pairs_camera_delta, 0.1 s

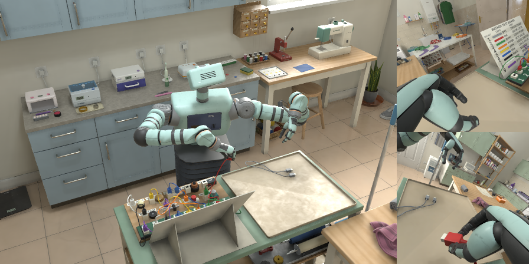R 151 126 1847, 21 67 71, 95 3 -31, 5, tips 14 26 105, 13 51 105, 6 38 53. L 408 32 1895, -48 78 41, -16 -54 83, 16, tips 13 -19 105, 12 -59 105, 5 -36 62. Base. Camera 1320, -2 -84 -55

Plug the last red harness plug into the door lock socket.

R: position x=-34 y=+1 z=+5 rotation rx=-9.3 ry=-6.8 rz=-4.8 grip=-5 thumb thumb_x=+2 thumb_y=+21 thumb_z=-8 index index_x=+4 index_y=-20 index_z=-8 middle middle_x=+0 middle_y=+0 middle_z=+0 | L: position x=+0 y=+0 z=+0 rotation rx=+0.0 ry=+0.0 rz=-0.1 grip=+1 thumb thumb_x=+0 thumb_y=+0 thumb_z=+0 index index_x=+0 index_y=+0 index_z=+0 middle middle_x=+0 middle_y=+0 middle_z=+0 | base forward=+0 left=+0 turn_left=+0.0
